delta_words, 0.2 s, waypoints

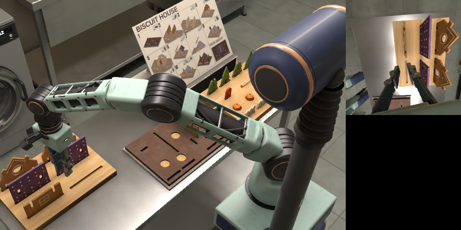R -336 1040 833, 0 100 0, -84 0 55, 26. Base. Camera 1196, 0 70 71, 100 0 0

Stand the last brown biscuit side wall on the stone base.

R left 42 down 4 near 29 cw 8
